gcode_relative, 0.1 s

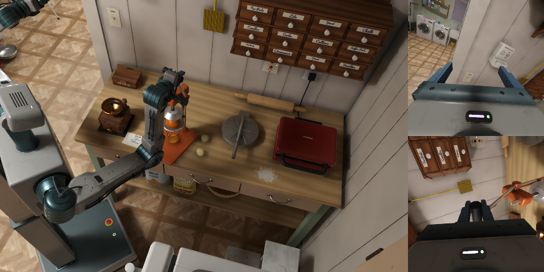R 664 -41 536, 76 54 -37, -35 -15 -93, 24. L 340 553 648, 83 56 -7, 54 -77 34, 110. Camera 209 -903 1517, 33 48 -82, 86 -51 5

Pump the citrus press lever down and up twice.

T1 G91 G1 X-15.9 Y-7.7 Z-13.4 A1.6 B-3.3 C0.2 S0.0
T2 G91 G1 X0.1 Y0.0 Z0.0
